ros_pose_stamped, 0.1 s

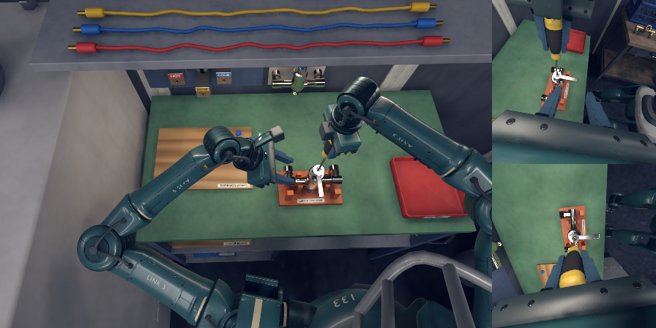R 473 93 303, 0 0 -100, -94 -34 0, 29. L 390 189 306, 15 -72 -68, -98 -21 0, 46. Base. Camera 88 240 994, 40 7 -91, 19 -98 1
right_pose: {position: {x: 0.4725, y: 0.0934, z: 0.3033}, orientation: {x: 0.820, y: -0.573, z: -0.001, w: 0.002}}
right_gripper: {position: 0.0291}
left_pose: {position: {x: 0.3900, y: 0.1887, z: 0.3056}, orientation: {x: 0.712, y: -0.577, z: 0.311, w: 0.250}}
left_gripper: {position: 0.0456}
base: {forward: 0.0000, left: 0.0000, turn_left: 0.000}

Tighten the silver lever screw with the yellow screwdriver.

right_pose: {position: {x: 0.4724, y: 0.0935, z: 0.3013}, orientation: {x: 0.667, y: -0.745, z: 0.002, w: 0.005}}
right_gripper: {position: 0.0001}
left_pose: {position: {x: 0.3904, y: 0.1888, z: 0.3052}, orientation: {x: 0.712, y: -0.577, z: 0.312, w: 0.250}}
